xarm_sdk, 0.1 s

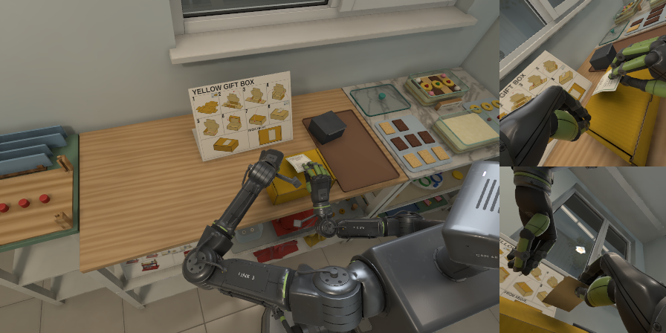R 482 27 144, 99 -4 -14, 14 -6 99, 0, tips 15 40 124, 21 52 125, 4 54 125, -12 53 121, -27 51 110. L 509 138 134, 17 -17 -97, -77 58 -24, 0, tips 15 -42 123, 22 -51 126, 4 -49 125, -12 -51 122, -27 -53 109. Base. Camera -2 466 980, 53 -24 -82, -31 -95 7
right.set_servo_cartesian([482.3, 26.8, 143.9, 98.1, -3.1, 87.5])
right.set_gripper_position(0)
right.move_thumb(14.8, 40.4, 124.3)
right.move_index(21.5, 51.6, 125.3)
right.move_middle(3.9, 54.4, 124.6)
right.move_ring(-12.3, 53.0, 121.2)
right.move_little(-27.1, 50.8, 109.7)
left.set_servo_cartesian([509.4, 137.6, 133.5, -166.1, -1.8, -127.5])
left.set_gripper_position(0)
left.move_thumb(14.6, -42.2, 123.1)
left.move_index(21.8, -51.4, 125.8)
left.move_middle(4.4, -49.2, 124.6)
left.move_ring(-12.4, -51.0, 122.0)
left.move_little(-27.1, -52.6, 109.3)
base.move(0.0, 0.0, 0.0)

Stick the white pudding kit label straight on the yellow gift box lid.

right.set_servo_cartesian([487.3, 26.4, 126.3, 99.0, -5.5, 85.7])
right.move_thumb(14.9, 45.4, 122.7)
right.move_index(21.0, 49.1, 124.2)
right.move_middle(4.0, 53.5, 124.3)
right.move_ring(-12.3, 52.9, 121.2)
right.move_little(-27.2, 51.2, 109.7)
left.set_servo_cartesian([524.1, 116.9, 141.0, -160.3, -2.2, -143.2])
left.move_thumb(15.0, -42.9, 122.9)
left.move_index(22.2, -50.0, 124.5)
left.move_middle(4.5, -48.9, 124.4)
left.move_ring(-12.4, -51.4, 122.0)
left.move_little(-27.1, -53.3, 109.3)
